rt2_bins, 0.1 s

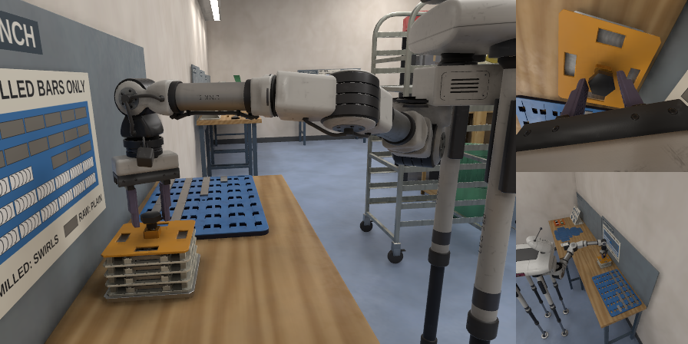R 782 305 128, 1 0 -100, 76 65 1, 46. Base. Camera 462 926 377, 17 -95 -24, -99 -17 -3

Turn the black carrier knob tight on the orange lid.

0 128 128 128 128 128 128 196 128 128 128
